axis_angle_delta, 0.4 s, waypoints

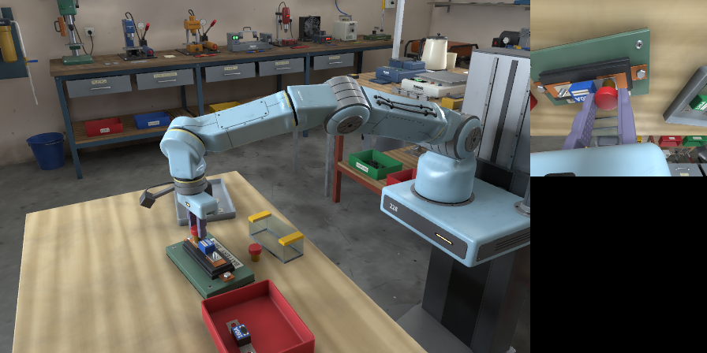R 758 -43 931, 0 0 -100, 21 -98 0, 28. Base. Camera 946 729 1399, -38 -82 -42, -90 43 -2

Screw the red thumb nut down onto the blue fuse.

position: -0.3 0.0 -0.2; rotation: 0.06 0.04 -1.00 10.0; gripper: 0.0
base: 0.0 0.0 0.0
